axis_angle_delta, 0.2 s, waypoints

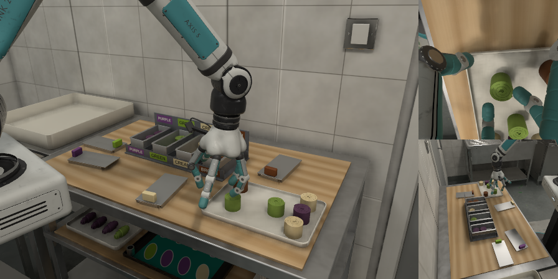R 486 -151 78, -8 8 -99, 70 -70 -12, 68, tips 0 -41 147, 110 -36 131, 25 34 146, -25 34 147, -113 -37 129. Base. Camera -31 -641 492, 65 65 -39, 70 -71 -2

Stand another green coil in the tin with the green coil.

position: 1.4 -1.4 2.5; rotation: -0.62 -0.66 -0.41 4.5; gripper: 4.8; thumb: 0.0 1.0 0.0; index: 0.2 -0.1 -0.2; middle: -0.7 -0.9 0.0; ring: 0.7 -0.9 0.0; little: 0.0 0.1 0.0
base: 0.0 0.0 0.0
